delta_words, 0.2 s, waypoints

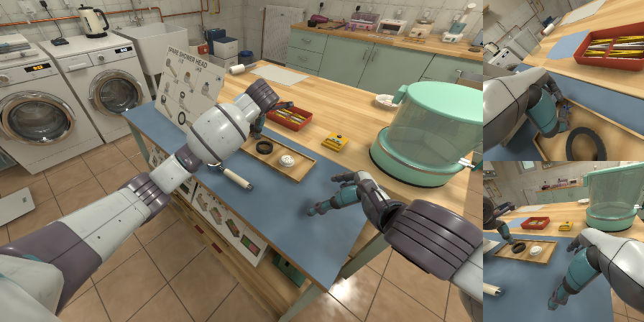R 227 433 317, -48 77 42, 66 0 75, 85, tips 21 -14 152, 22 129 153, 9 54 93. L 53 496 669, 0 100 0, 23 0 -97, 9, tips 24 -37 133, 26 -80 135, 8 -54 93. Base. Head 24 44. Camera 514, 0 70 71, 100 0 0

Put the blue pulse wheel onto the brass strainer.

R down 1 near 1 tipaway 0 open 1t500500500i501500500m500500501 L down 5 near 1 tipaway 0 close 3t500497500i500503500m500500500 B500500500 E500500
